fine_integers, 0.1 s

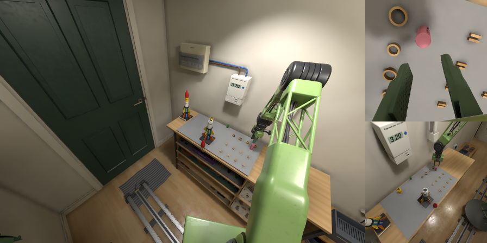R 854 -266 124, 0 0 -100, -100 3 0, 39. Base. Camera 24 210 931, 76 14 -63, 18 -98 0
85449,-26605,12366,-21871,22543,18,3940,0,0,0

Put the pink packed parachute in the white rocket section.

85394,-27045,12203,-21889,22548,-32,3940,7,3,1
